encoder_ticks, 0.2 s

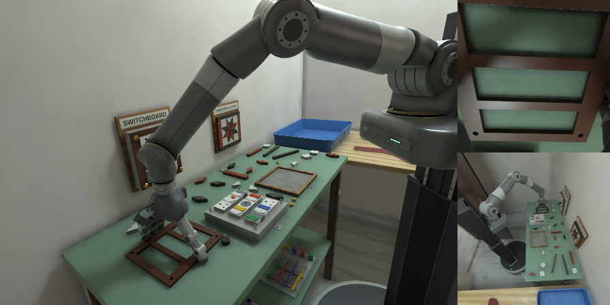R joints -17 68 -21 72 15 51 10, 722 45 832, 2 -1 -100, 81 -59 2, 152, tips 0 -108 166, 30 101 171, 0 101 171, -30 101 171. Torso joints 870. Base. Camera 532 602 1291, 2 -94 -33, -100 0 -8
1858,2826,1810,2870,2215,2623,2167,152,0,-108,166,30,101,171,0,101,171,-30,101,171,870,0,0,2048

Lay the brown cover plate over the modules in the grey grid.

1852,2815,1806,2886,2216,2613,2172,152,0,-89,176,30,93,175,0,93,175,-30,93,175,870,0,0,2048
